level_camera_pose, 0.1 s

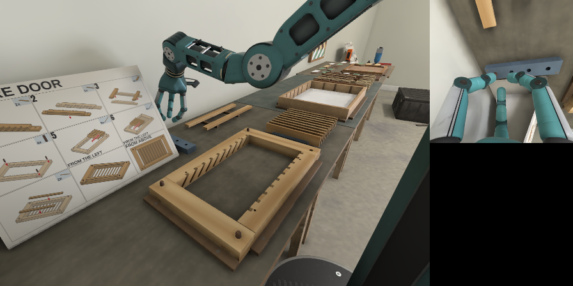R -167 270 694, -23 97 -4, 15 -1 -99, 24, tips 0 -20 152, 18 10 152, -18 10 152. Base. Camera 357, -1 48 88, 100 2 0
R458568424477597496515499401024t500500500i500500500m500500500 B500500500

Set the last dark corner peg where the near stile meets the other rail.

R450572424474596497516502401024t500500499
